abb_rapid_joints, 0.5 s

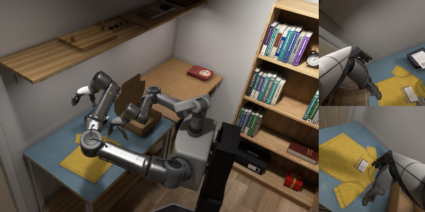R joints 63 48 -59 140 54 -110 103, 512 -110 932, -14 2 -99, 98 -16 -14, 104, tips 9 -10 133, 25 112 135, 7 113 135, -11 113 131. L joints 94 27 -55 92 60 -102 76, 684 -57 1151, 0 0 -100, -100 0 0, 104, tips 9 10 133, 25 -112 135, 6 -113 135, -11 -113 131. Torso joints 647. Base. Camera -13 1072 2161, 19 -78 -60, -95 -31 10
T_ROB_R: MoveAbsJ [62.9,47.9,-59.1,140.4,54.0,-109.7,103.0], vmax, fine, tool0;
T_ROB_R: g_MoveTo 103.7;
T_ROB_R: Set_thumb [8.8,-10.0,133.1];
T_ROB_R: Set_index [24.9,112.3,134.9];
T_ROB_R: Set_middle [6.5,112.7,135.3];
T_ROB_R: Set_ring [-11.4,113.1,131.3];
T_ROB_L: MoveAbsJ [94.4,26.9,-55.3,92.5,60.0,-102.4,76.5], vmax, fine, tool0;
T_ROB_L: g_MoveTo 103.7;
T_ROB_L: Set_thumb [8.8,9.9,133.1];
T_ROB_L: Set_index [24.9,-112.5,134.8];
T_ROB_L: Set_middle [6.5,-112.5,135.3];
T_ROB_L: Set_ring [-11.4,-113.3,131.3];
Set_torso [647.1];
Set_base [0.0,0.0,0.0];

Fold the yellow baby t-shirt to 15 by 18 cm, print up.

T_ROB_R: MoveAbsJ [64.3,49.3,-61.7,138.3,52.9,-106.3,102.1], vmax, fine, tool0;
T_ROB_R: g_MoveTo 100.8;
T_ROB_R: Set_thumb [8.8,-6.0,134.6];
T_ROB_R: Set_index [24.9,109.8,135.9];
T_ROB_R: Set_middle [6.5,110.2,135.3];
T_ROB_R: Set_ring [-11.4,109.1,131.3];
T_ROB_L: MoveAbsJ [91.6,29.3,-55.5,94.8,59.2,-100.7,75.0], vmax, fine, tool0;
T_ROB_L: g_MoveTo 101.0;
T_ROB_L: Set_thumb [8.8,5.9,134.6];
T_ROB_L: Set_index [24.9,-109.5,135.8];
T_ROB_L: Set_middle [6.5,-110.0,135.3];
T_ROB_L: Set_ring [-11.4,-109.3,131.3];
